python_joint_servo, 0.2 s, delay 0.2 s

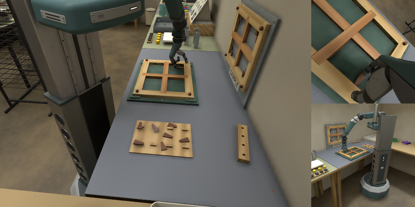R joints -89 89 57 34 -121, 110 573 846, 52 30 -80, -69 -40 -60, 31, tips 15 17 124, 14 82 125, 6 44 74. Torso joints 900. Base. Camera 586 -389 1366, -45 65 -62, 82 58 1
arm.servo_j([-1.547, 1.550, 0.993, 0.601, -2.116])
arm.gripper.move(0.031)
arm.move_thumb(0.015, 0.017, 0.124)
arm.move_index(0.014, 0.082, 0.125)
arm.move_middle(0.006, 0.044, 0.074)
torso.move(0.900)
base.move(0.000, 0.000, 0.000)

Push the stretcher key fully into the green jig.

arm.servo_j([-1.528, 1.566, 0.959, 0.609, -2.135])
arm.gripper.move(0.016)
arm.move_index(0.016, 0.071, 0.125)
